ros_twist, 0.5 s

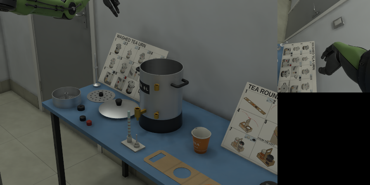R 785 -291 450, 16 -44 -88, 94 35 0, 32, tips 15 23 124, 24 70 125, 6 70 125, -10 40 66. Base. Camera -1132 -1076 1026, 85 29 -44, 33 -95 -1

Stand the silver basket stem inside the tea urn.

twist: {linear: {x: 0.000, y: -0.002, z: -0.001}, angular: {x: 0.00, y: 0.00, z: 0.00}}
gripper: {position: 0.032}
thumb: {thumb_x: 0.000, thumb_y: 0.000, thumb_z: 0.000}
index: {index_x: 0.000, index_y: 0.000, index_z: 0.000}
middle: {middle_x: 0.000, middle_y: 0.000, middle_z: 0.000}
ring: {ring_x: 0.000, ring_y: 0.000, ring_z: 0.000}
cmd_vel: {linear: {x: 0.000, y: 0.000}, angular: {z: 0.317}}
